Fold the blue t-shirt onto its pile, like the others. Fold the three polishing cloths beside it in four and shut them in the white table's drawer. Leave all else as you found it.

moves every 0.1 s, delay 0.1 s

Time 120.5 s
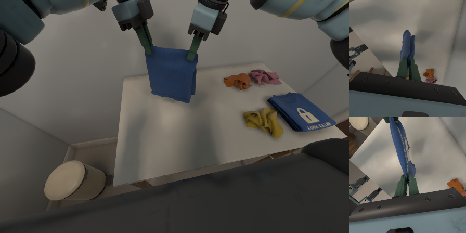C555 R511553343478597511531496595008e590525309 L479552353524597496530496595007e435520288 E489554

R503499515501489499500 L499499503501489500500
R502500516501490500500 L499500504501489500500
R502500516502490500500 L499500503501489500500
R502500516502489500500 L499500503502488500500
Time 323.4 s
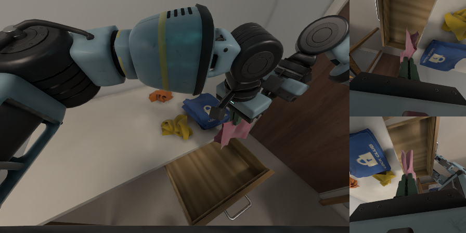C546 R562573322470594485545500411004e626535270 L546572313530594516455500589003e452524297 E500546

hold
hold
hold
hold
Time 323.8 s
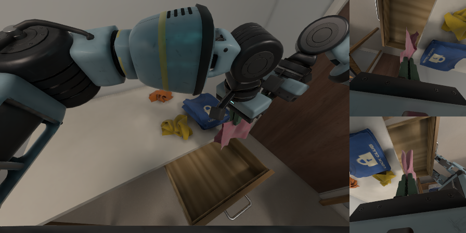C546 R562573322470594485545500411004e626535270 L546572313530594516455500589003e452524297 E500546

R501505502 L501505502
R502510504 L502510503
R503516506501500501500 L503516505501500501500
R503520507 L504520507
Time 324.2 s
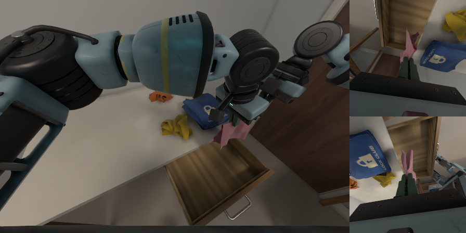C546 R563576323470594485545500411004e626536270 L546575314530594516454500589003e453525298 E500546

R504521507501500501500 L504522508502499500500
R503522508502500501500 L503522507
R502522507 L502522507501500500500
R502522507501500500500 L502522507501500501500e505508501
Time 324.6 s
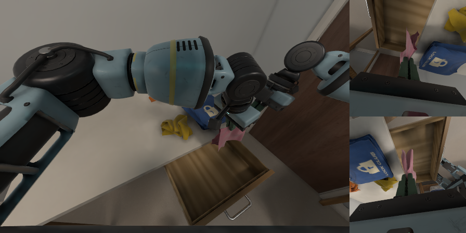C546 R564586326468594487545503411004e627540271 L548584318529594518454497589003e455530299 E500546

R502522507502500500500e499505502 L502522507502500501500
R502522507502501501500e499505502 L502521506
R502521507 L501522506501499500500
R501522507501500501500 L501523507502499501500
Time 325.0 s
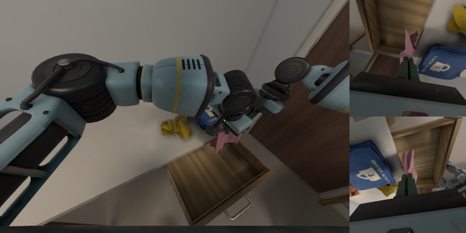C546 R565596329467594489545505411004e627543271 L548594321528594520454495589003e457534299 E500546

R499522507502500500500 L500522507
R498522507502500500500 L498522506
R497522507 L496521507501500500500
R496521508 L495521508
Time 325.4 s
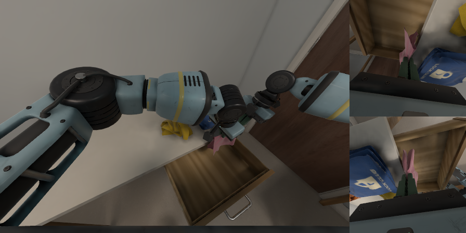C546 R564606332467594491545507411004e625547273 L548604324527594522453493588003e458540299 E500546

R496521509501501501500 L496521508
R496521508e494506506 L496521507501500501500e501509500
R499521503 L498521503e502507499
R501521497 L502521497500500500500e504510499
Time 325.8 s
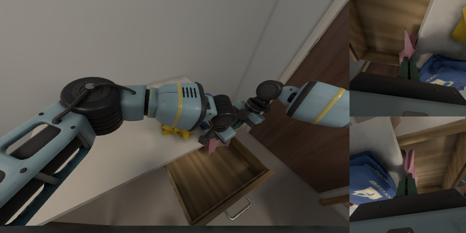C546 R563615336466593491544508411004e623551275 L546614327526594523453492588003e458545300 E500546

R505519491500500499500 L505519490499500499500e505510499
R507515486499500499500 L507515486499500499500
R508514484498500499500 L508514484499500499500
R509516483498499499500 L509515483498500499500
